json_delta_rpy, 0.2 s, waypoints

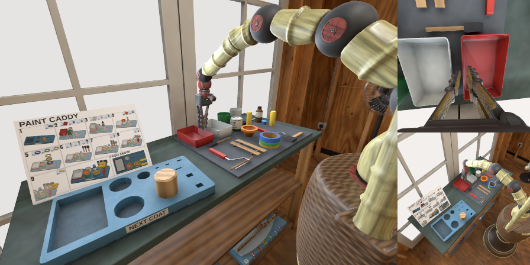R 781 238 928, -3 7 -100, -37 93 8, 18. Base. Camera -153 516 1278, 89 -24 -38, -27 -96 -4

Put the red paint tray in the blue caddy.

{"arm": {"position": {"x": 2.2, "y": -0.3, "z": -19.4}, "rotation": {"roll": 0.0, "pitch": -0.1, "yaw": 0.0}}}
